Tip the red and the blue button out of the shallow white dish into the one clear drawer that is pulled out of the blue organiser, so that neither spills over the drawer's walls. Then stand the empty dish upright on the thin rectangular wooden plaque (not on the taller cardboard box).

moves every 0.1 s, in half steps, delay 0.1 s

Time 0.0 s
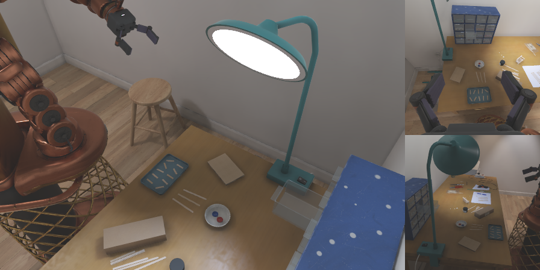C545 R451614458566545439436490424096e355569479

hold
R505512493502502501500
R511532484506504502500
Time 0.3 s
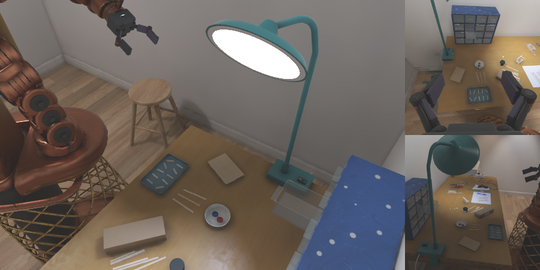C545 R452615457565545439436490424096e356570479

R520556470512506504500
R527574458517506504500
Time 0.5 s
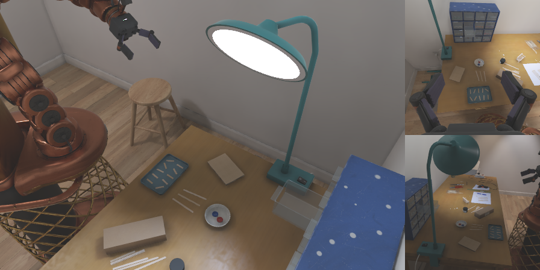C545 R454620455563548440435492425096e359570479

R531584448518508505500
R535584446519510504500
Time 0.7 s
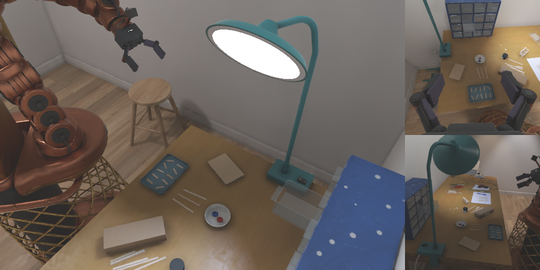C545 R457629449560553441432495427096e365572479

R537582446519510504500
R535580442519508504489
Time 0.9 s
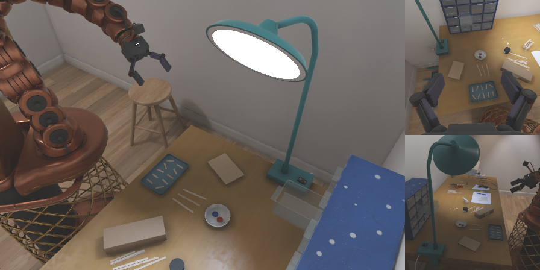C545 R460636445558556441430498429096e368572479

R535580439519508501500
R536578437519508501478
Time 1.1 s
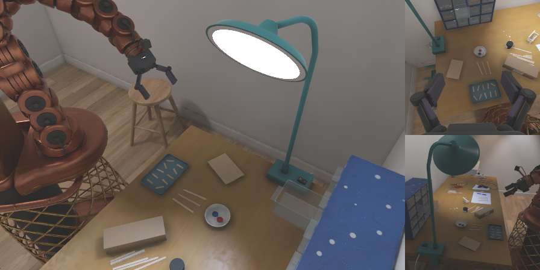C545 R465646437555562444427503432090e380575478

R536576437519508501500
R535574434519508501479
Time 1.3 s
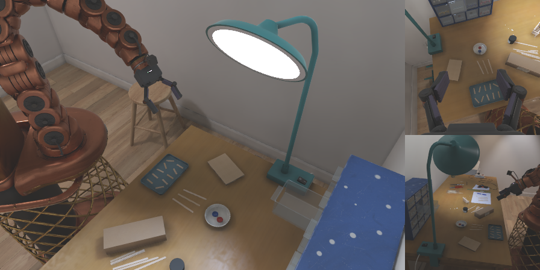C545 R469655431552566446424507435074e389577476

R534574433518508498500
R532576432518508498482
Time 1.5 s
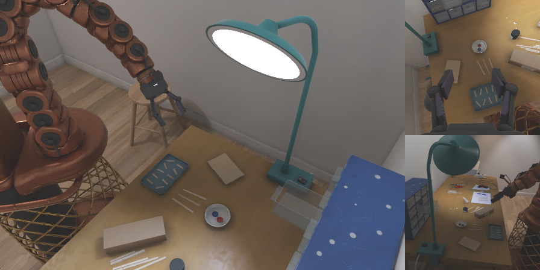C545 R473662424550569448422511438062e398580472

R529574433518508498500
R529574430518506498481
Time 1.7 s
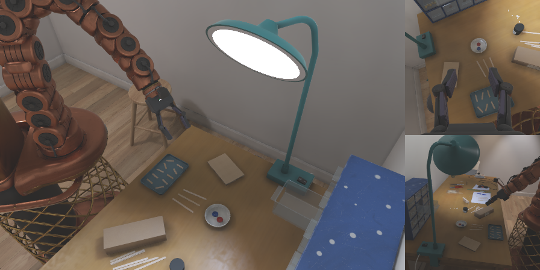C545 R475668418549572450421514441054e403581470

R526576430517506497500
R526574430518506495482
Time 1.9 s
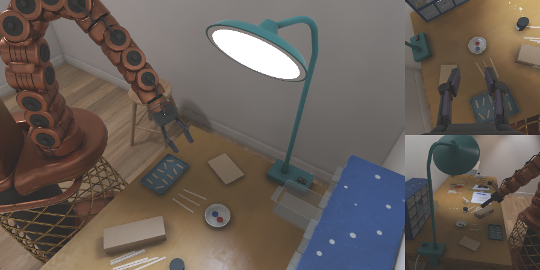C545 R479678409548575454419519445039e416587462

R523576431518506495500
R522578430514508497485
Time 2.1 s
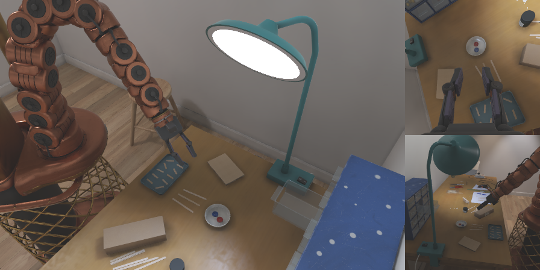C545 R482686402548577458417523448028e424591454

R521578434508508496500
R520580436502508497500
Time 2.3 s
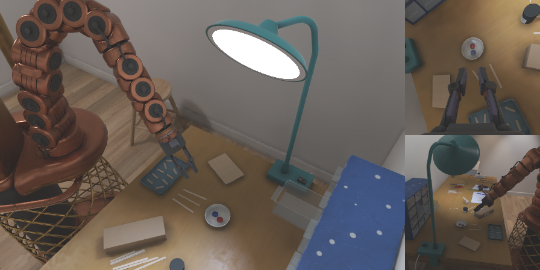C545 R484695395547579459416525452020e431597449

R516576445499508497500
R513570456499506497500
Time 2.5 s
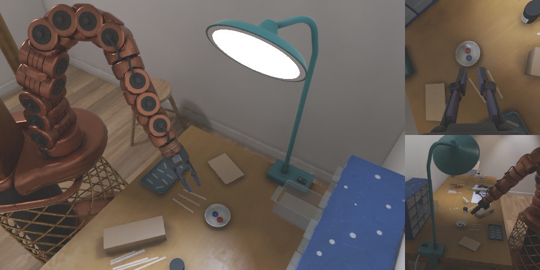C545 R486703389545578458414525455020e438606446

R508556467501504498500
R506542477500504500500
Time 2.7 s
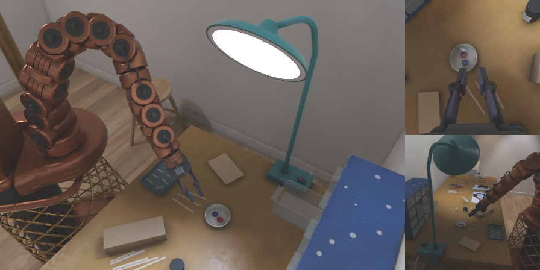C545 R487710385545579457414526457020e442612445

R504526488
hold
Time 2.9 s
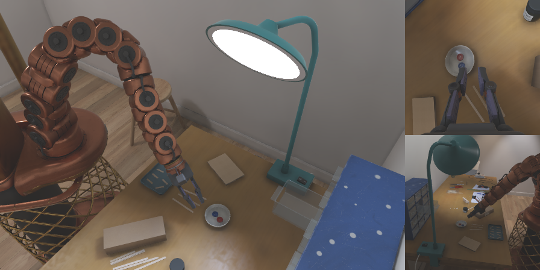C545 R488712384544579457413525457020e443614444

hold
hold
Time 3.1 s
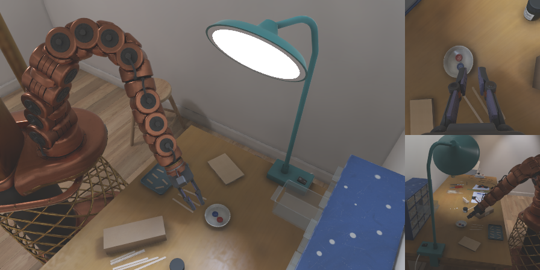C545 R488713384544578457413526457020e444616445

hold
R508514491
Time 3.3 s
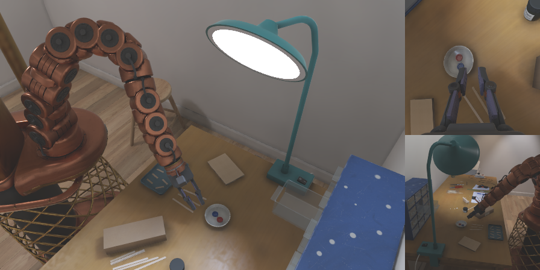C545 R488713384544578457413526457020e444616445

R518528481
R524538475499500497500
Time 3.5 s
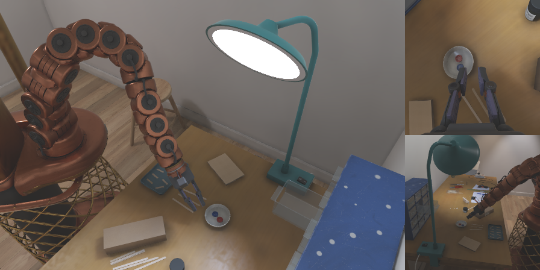C545 R489716382544579456413525457020e446619443

R526538477
R522536481
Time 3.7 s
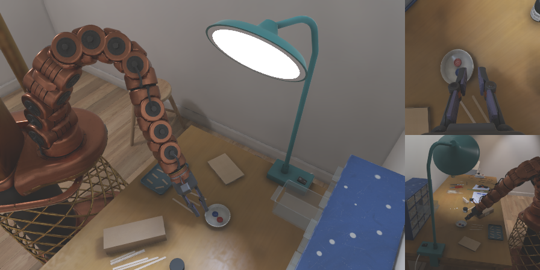C545 R492719380545578456413526457020e447621442

R516530484
R511520488
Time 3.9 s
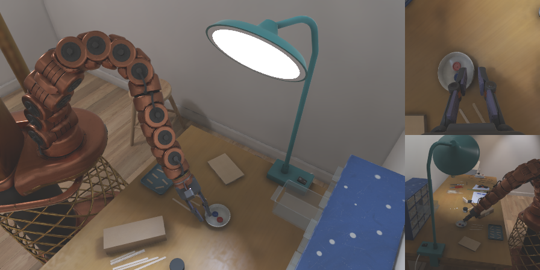C545 R494723378545578456413526457020e450626440

R508512491
hold
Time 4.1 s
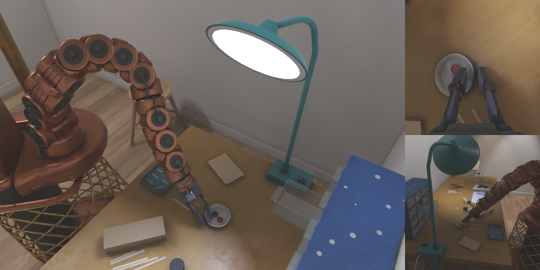C545 R495725377545578456413526457020e451629439

hold
R500500500
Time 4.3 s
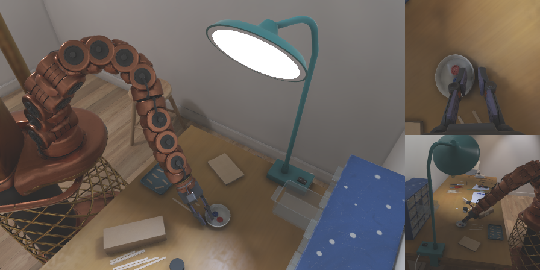C545 R495725377545578456414526457020e451629439

R500502500500500500480
hold
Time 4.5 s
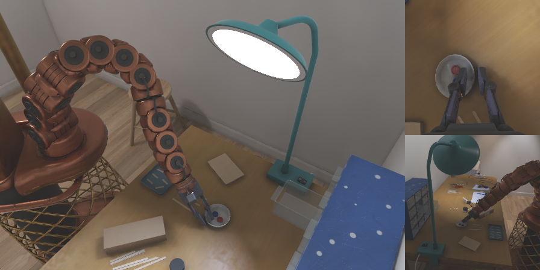C545 R495725377545578456414526457020e451629439

R500500500
hold
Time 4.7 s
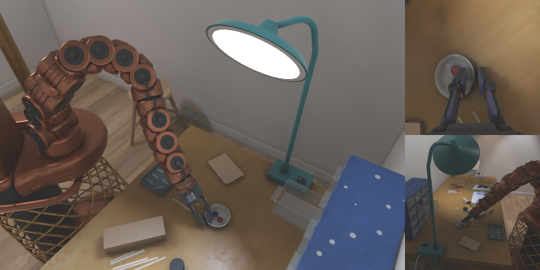C545 R495725377545578456414526457020e451629439

hold
hold
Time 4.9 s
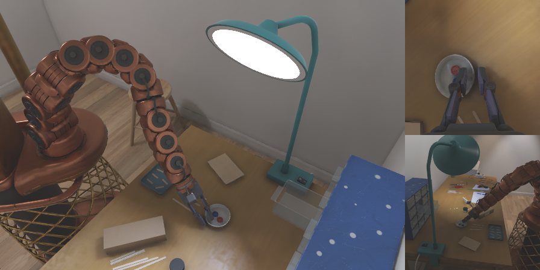C545 R495725377545578456414526457017e451629439

hold
hold
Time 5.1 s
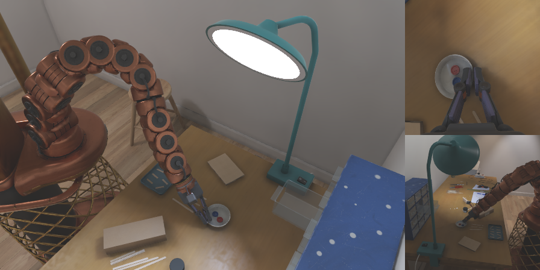C545 R495725377545578456414526457005e451629439

hold
hold
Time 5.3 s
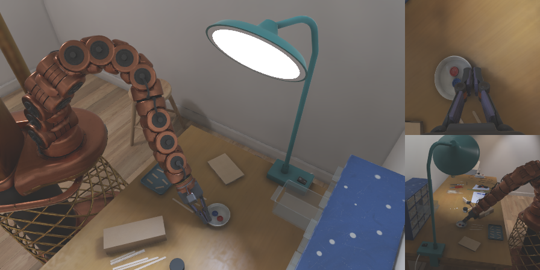C545 R495725377545578456413526457004e451629439

hold
hold
R505486496
